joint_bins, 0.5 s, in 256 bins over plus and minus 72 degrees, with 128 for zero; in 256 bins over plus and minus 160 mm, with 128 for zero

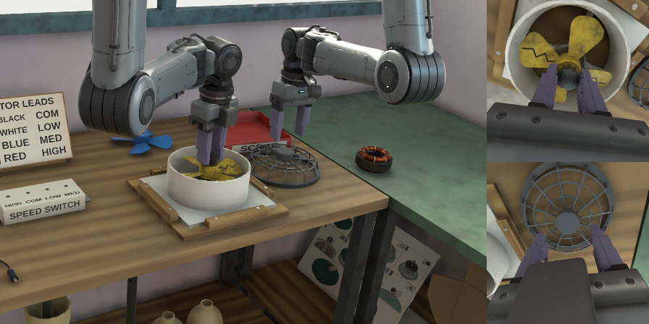R joints -31 -4 7 118 0 -87 -8, 247 -277 100, 0 0 -100, 0 -100 0, 62. L joints -8 7 -51 103 -33 -93 -79, 201 -37 104, 0 0 -100, 28 -96 0, 31. Torso joints 624. Base. Camera -850 676 696, 72 -55 -43, -56 -82 11

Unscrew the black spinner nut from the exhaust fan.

128 128 128 128 128 128 128 169 131 133 115 130 175 129 205 3 128 128 128 128
